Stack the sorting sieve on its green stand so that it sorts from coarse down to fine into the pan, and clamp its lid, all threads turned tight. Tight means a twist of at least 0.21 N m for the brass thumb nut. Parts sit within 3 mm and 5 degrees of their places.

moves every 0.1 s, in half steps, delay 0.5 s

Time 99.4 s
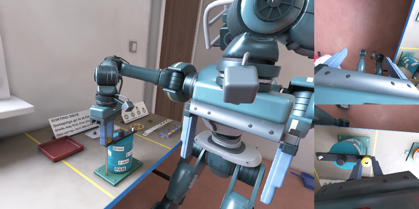C517 R465573374500600499454500411027e450517448 L527540303499600500426499567110e601499293

R500500498502610500500
R500500498500610500500
R500500498500610500500
R500500498500610502500
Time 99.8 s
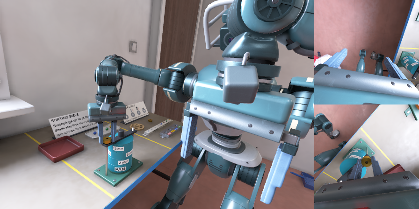C517 R465573374500600500406500465027e450517448 L527540303499600500426499567110e601499293

R500500498502610502500e500490500
R500500498502610500500
R500500498502610500500
R498500498502610500500
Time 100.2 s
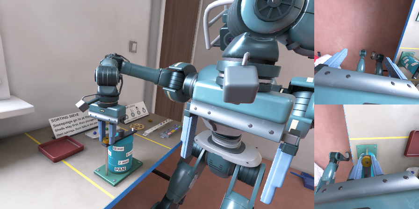C517 R465573374500600500411500546027e450515448 L527540303499600500426499567110e601499293

R498500500502610502500e502490498
R498500500502610502500
R500500500502610500500
R500500500500608500500e502492498
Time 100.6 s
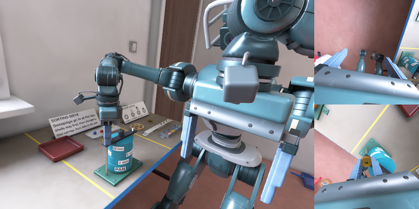C517 R465573374500600500475500597027e450514448 L527540303499600500426499567110e601498293

R500500500502584500500
R500500500502540500500
hold
hold
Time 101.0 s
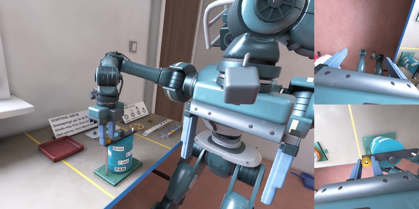C517 R465573374500600500556500583027e450513448 L527540302499600500426499567110e601499293

R500500500500500500519
R498500500500492500500
R498500500500454500500
R500500500500412500500
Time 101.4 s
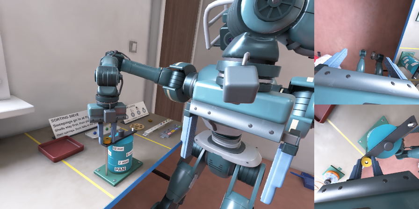C517 R465573374500600500588500547027e451512447 L527540303499600500426499567110e601499293

R500500500500394500500
R500500500500390500500e500500498
R500500500500392500500
R500500500500390500500
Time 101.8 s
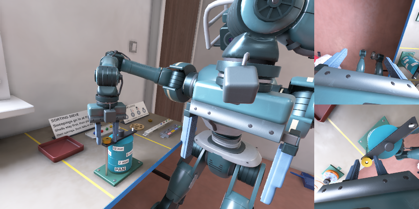C517 R465573374500600500585500553046e451512448 L527540303499600500426499567110e601499293

R500500500500390500500
R500498500498398500500
R500490500500438500500e502492500
R500478500500478500500e502486502
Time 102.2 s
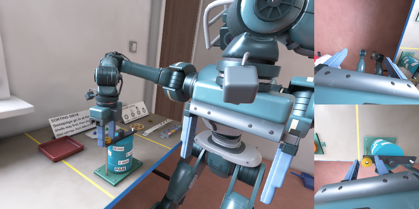C517 R465573374500600500521500598046e450513447 L527540303499600500426499567110e601499293

R500456500500492500500
R500444504500492500500
R499456528500484498500
R498474557500476498505
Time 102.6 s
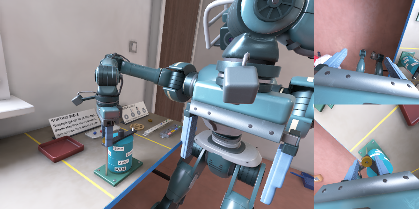C517 R465573374500600500447500585046e450515448 L527540302499600500426499567110e601498293

R498492575500470500500
R496502579500468500506
R495508573500472500500
R496510563500478500500
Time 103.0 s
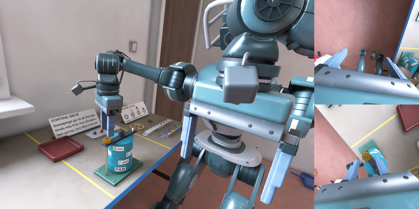C517 R465563375499600500440500580046e451511448 L527540302499600500426499567110e601498293

R499508548502484500500
R499504532502490500500
R499502514
hold
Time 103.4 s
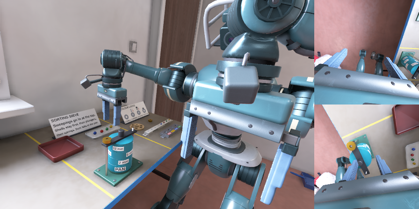C517 R464562391500600500423500564054e453514463 L527540303499600500426499567110e601499293

hold
B499500499
B494500491
B485499475
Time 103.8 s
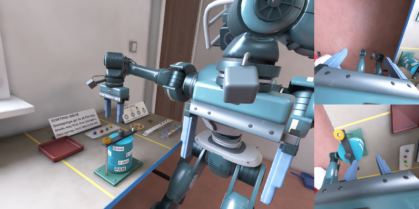C517 R464563400500600500417500555054e457518474 L527540302499600500426499567110e601498293

B475499459
B467499446
B462500438
B460500435
B462500438
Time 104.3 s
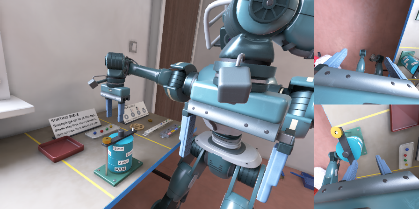C517 R465564403500600500418500557054e458518476 L526540304499600500427499569110e600498293

B467499446
B475499458
B484500473
hold
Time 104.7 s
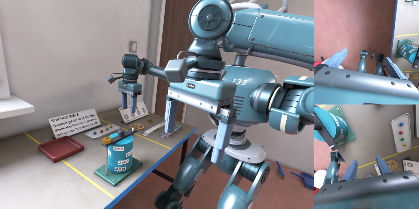C517 R475564434500600500429500570054e479518504 L519540326499600500440499580110e591498301

hold
hold
hold
hold
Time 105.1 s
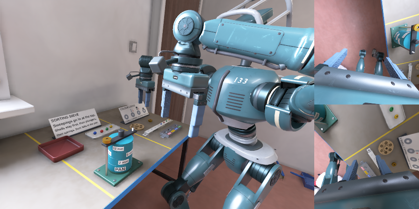C517 R489563459500600500441500580054e506518530 L516540346499600500453500588110e582498311

hold
R498500502
R493504511500496500500
R486508524500492500500
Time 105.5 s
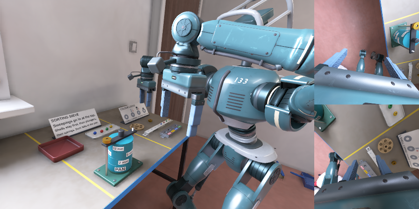C517 R489563460500600500441500581054e508518532 L515540346499600500454499589110e581498312

R476514545500486500500
R468520562500478500500
R466528578500472500500
R467532588500468500500
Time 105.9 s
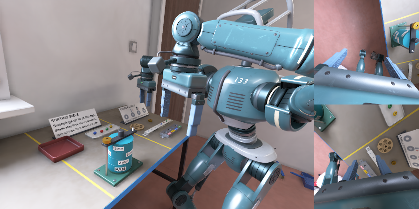C517 R489564460500600500441500581054e508518532 L516540346499600500454499589110e581498312

R477532593500466500500
R490532596500466500500
R509532592500464502500
R529532587500464502500e584534532
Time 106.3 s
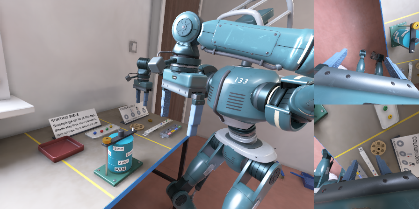C517 R484567471500600500430500572054e514522538 L516540346499600500454499589110e581498312

R550532577500464500500e591532529
R563534566500466500500e597526522
R562542558502468500500e592522515
R551550547502468500500e579516508
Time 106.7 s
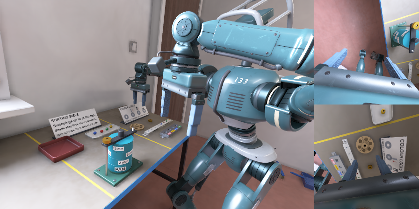C517 R480575494500600500413500549054e532529549 L516540346499600500454499589110e581498312

R538560532500472500500e561506504
R524566520500476500500e534500500
R513554511500482500500e518500500
R504534504500490500500e504502500
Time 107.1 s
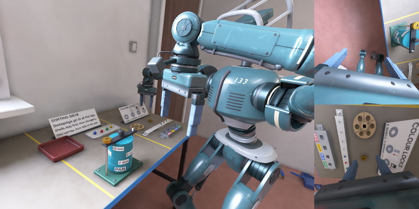C517 R491582508500600500404500528054e548534553 L516540346499600500454499589110e581499312

R500518500e498500500
hold
hold
hold
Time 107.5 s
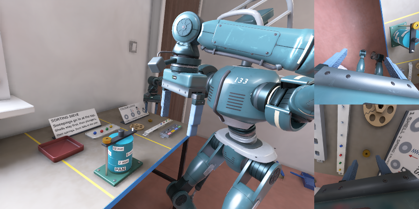C517 R498596515500600500400500507054e562536554 L516540346499600500454499589110e581498312

hold
hold
R498498498
hold
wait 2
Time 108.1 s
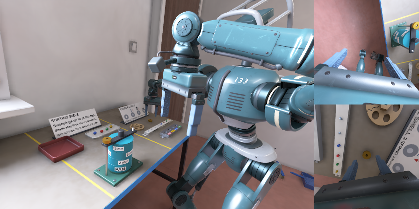C517 R498599515500600500400500505054e562536554 L516540346499600500454499589110e581498312

R500510498
R498522498500500500497
R498534498
R500540498
R500536500500500500497
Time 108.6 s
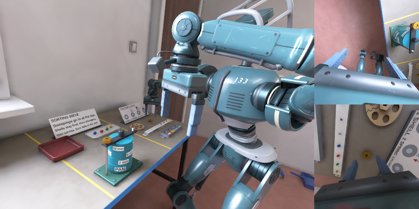C517 R498599514500600500400500505054e562536554 L516540346499600500454499589110e581498312

R500528500
R500514500
Re504508500
hold
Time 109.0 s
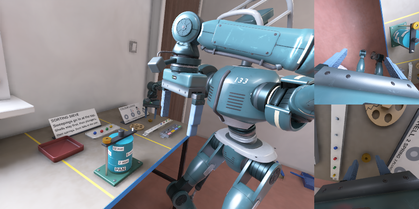C517 R497604514500600500400500505051e560536554 L516540346499600500454499589110e581498312

R500500500500500500474
hold
hold
hold
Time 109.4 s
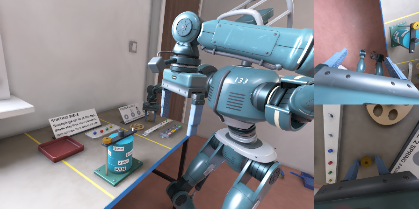C517 R498609514500600500400500505048e559536554 L516540346499600500454499589110e581499312

hold
hold
R500486498
R498468498
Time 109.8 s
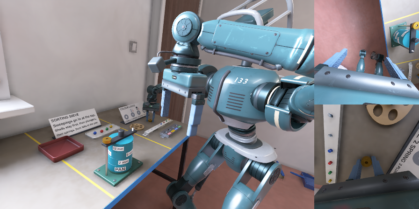C517 R497609514500600500400500505028e559536554 L516540346499600500454499589110e581499312

R498446500500494500500
R500426500500484500500e514502501
R500412498500474500500e508506499
R497406494500468500500e494502499
R495410470500466500500e468496497
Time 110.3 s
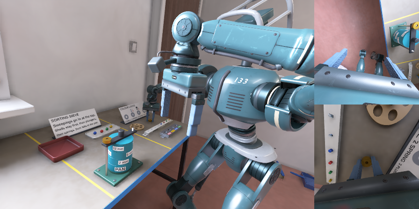C517 R497608514500600500400500505027e559536554 L516540346499600500454499589110e581499312

R490422445500468500500e445494498
R487444435500468498500
R489462435500468498500
R490476439500466500500
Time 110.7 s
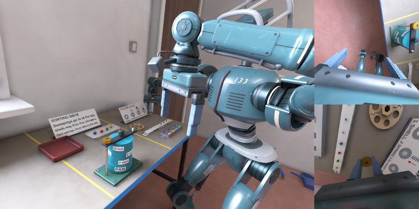C517 R497593514499600500400499494027e561536554 L516540346499600500454499589110e581498312

R490482439498464500500
R489484433498464500500
R486484425498464500500
R485484415500464500500
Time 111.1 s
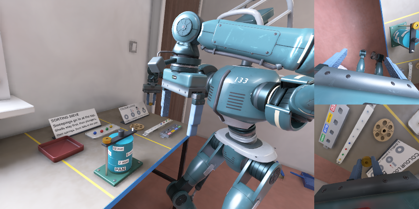C517 R496576504500600500405500469027e551534554 L516540346499600500454499589110e581498312

R484484407500464500500
R484486403498462500500
R484486403498462500500
R484484401498464500500
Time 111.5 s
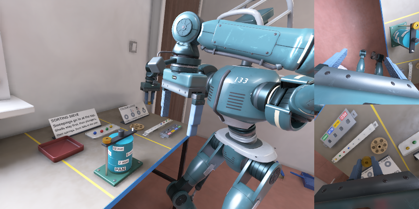C517 R494571490500600500417500444027e537530550 L516540346499600500454499589110e581498312

R484484401500464500500e425468419
R484486401500464500500e435466418
R484484403498464500500
R484486405498464500500
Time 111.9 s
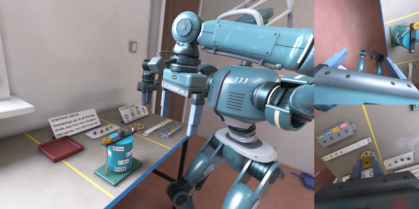C517 R491568470500600500436500423027e517523540 L516540346499600500454499589110e581498312

R484488407498464500500
R485488417498464500500
R489490429498464502500
R490494441498464502500
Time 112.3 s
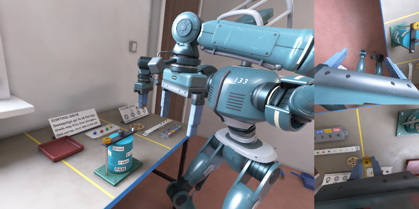C517 R487564448500600500460500408027e500517522 L516540346499600500454499589110e581499312

R490496447500464500500
R490496447500466500500
R490498441500470500500
R489506433500480500500
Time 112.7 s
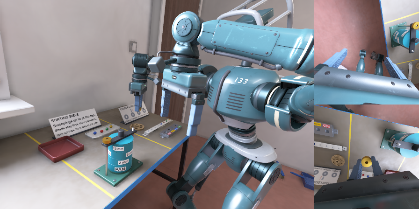C517 R484561428500600500487500401027e491513503 L516540346499600500454499589110e581498312

R489514429498486500500
R493520450498488502500e497504454
R496520478500490502500e500502480
R497514494e499504494
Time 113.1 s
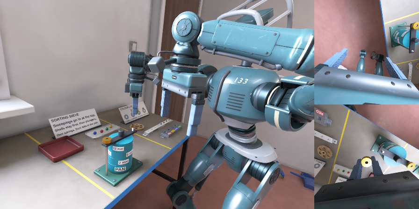C517 R482560415500600500515500401027e488512490 L516540346499600500454499589110e581499312

Re500502500
hold
hold
hold
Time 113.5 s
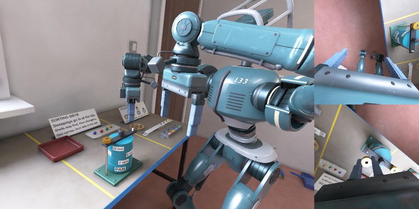C517 R480563401500600500528500404027e486513477 L516540346499600500454499589110e581498312

hold
R502500500500494500500
R504500502500488500500
R506500501500482500500
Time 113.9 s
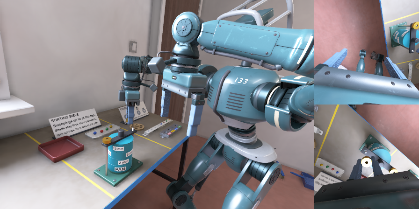C517 R480565400500600500530500405027e486514476 L516540346499600500454499589110e581499312

R506502503500474500500
R508502503500468498500
R510500503498468498500
R510500503498470500500
